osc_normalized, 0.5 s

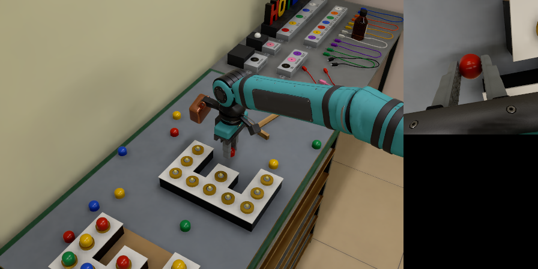R 806 -159 64, 0 0 -100, -7 100 0, 28. Camera 309 613 927, 46 -59 -66, -80 -60 -2

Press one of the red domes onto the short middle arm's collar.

[-0.164, 0.477, 0.132, 0.000, 0.000, 0.000, 0.75]
